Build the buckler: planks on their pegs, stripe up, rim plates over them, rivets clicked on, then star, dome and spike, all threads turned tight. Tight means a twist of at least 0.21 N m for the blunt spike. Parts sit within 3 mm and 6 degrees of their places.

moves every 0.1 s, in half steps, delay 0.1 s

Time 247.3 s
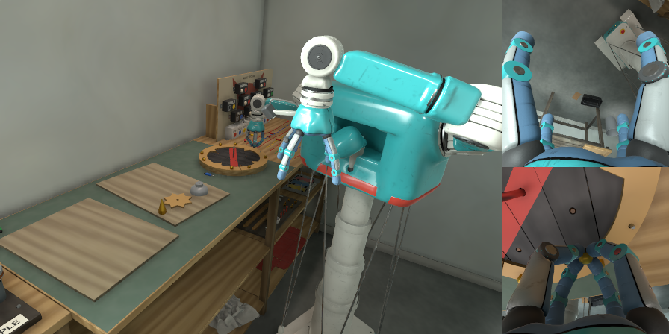C523 R516641643499600499600501497009t500489622i511500622m500512622r489500622e586592626 L533565407499600500435499576126t500573623i573500623m500427623r427500623e601531388

R532504549502512500500e507514489
R519514528500506498500
R507520513
R502514504
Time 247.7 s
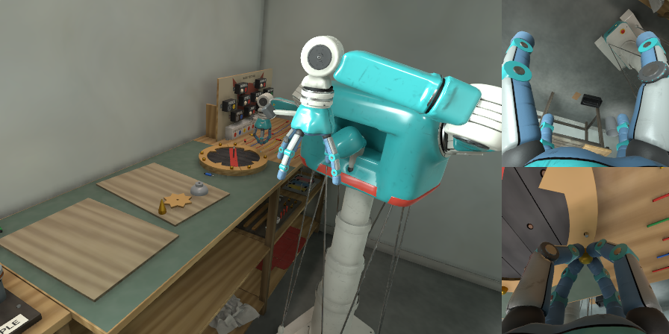C523 R524643655499600499599500487009t500489622i511500622m500512622r489500622e588594624 L533565407499600500435499576126t500573623i573500623m500427623r427500623e601531388

R500504500502500500500
hold
hold
R500508500i471500478r529500478
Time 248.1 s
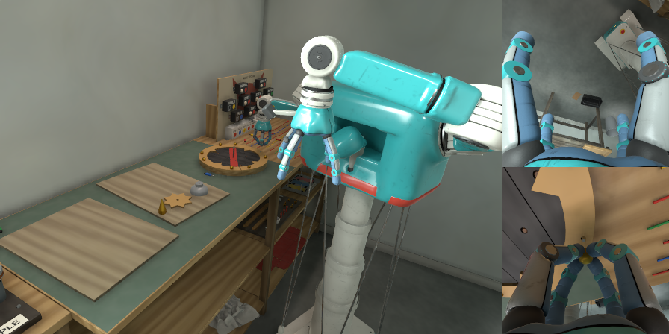C523 R524645655500600500599500487009t500489622i511500622m500512622r489500622e588595624 L533565407499600500435499576126t500573623i573500623m500427623r427500623e601531388

R498518498
R498526498
R498528498
R498524500
